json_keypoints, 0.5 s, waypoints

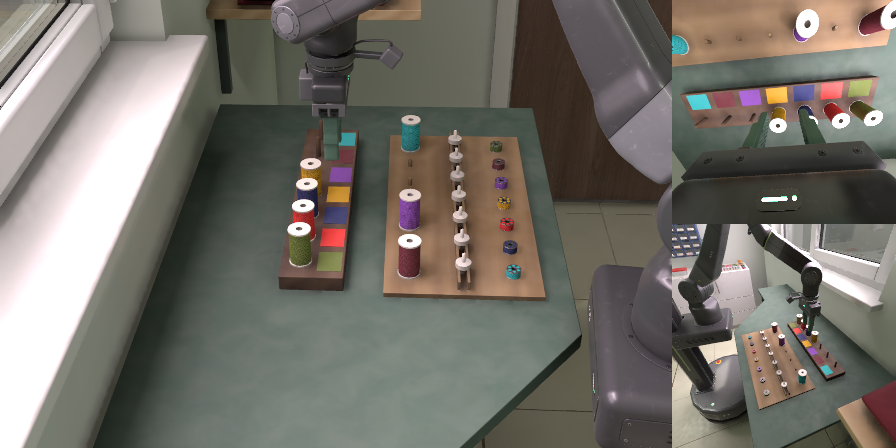R 548 -291 125, 0 0 -100, -11 99 0, 43. Camera 308 893 813, 16 -81 -57, -98 -18 -2
{"arm": {"points": [547.6, -290.7, 244.6, 551.2, -322.4, 124.7, 544.2, -259.6, 124.6]}}

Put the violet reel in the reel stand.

{"arm": {"points": [440.7, -263.1, 230.7, 444.2, -294.8, 110.8, 437.2, -231.9, 110.6]}}
